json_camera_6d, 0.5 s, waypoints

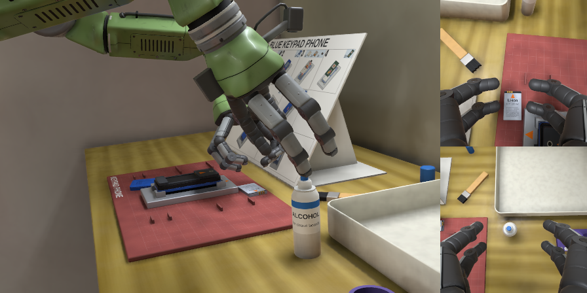R 86 -1 547, 54 77 33, 30 19 -93, 89, tips 18 -53 146, 18 52 146, -18 52 146, -18 -53 147. L 62 35 792, 25 92 -29, -93 15 -33, 38, tips 18 27 130, 18 -27 131, -18 -27 130, -18 27 130. Camera 275, -8 -97 -22
{"right": {"position": [0.086, -0.001, 0.547], "rotation": [0.785, -0.606, 0.126, 0.300, 0.194, -0.934], "gripper": 0.089, "thumb": [0.018, -0.053, 0.146], "index": [0.018, 0.052, 0.146], "middle": [-0.018, 0.052, 0.146], "ring": [-0.018, -0.053, 0.147]}, "left": {"position": [0.062, 0.035, 0.792], "rotation": [0.262, -0.356, -0.897, -0.933, 0.145, -0.330], "gripper": 0.038, "thumb": [0.018, 0.027, 0.130], "index": [0.018, -0.027, 0.131], "middle": [-0.018, -0.027, 0.130], "ring": [-0.018, 0.027, 0.130]}}

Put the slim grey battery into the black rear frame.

{"right": {"position": [0.086, -0.001, 0.546], "rotation": [0.786, -0.605, 0.128, 0.296, 0.187, -0.937], "gripper": 0.090, "thumb": [0.018, -0.053, 0.146], "index": [0.018, 0.053, 0.146], "middle": [-0.018, 0.053, 0.146], "ring": [-0.018, -0.053, 0.146]}, "left": {"position": [0.065, 0.067, 0.800], "rotation": [0.261, -0.361, -0.895, -0.931, 0.152, -0.333], "gripper": 0.038, "thumb": [0.018, 0.027, 0.130], "index": [0.018, -0.027, 0.130], "middle": [-0.018, -0.027, 0.131], "ring": [-0.018, 0.027, 0.131]}}
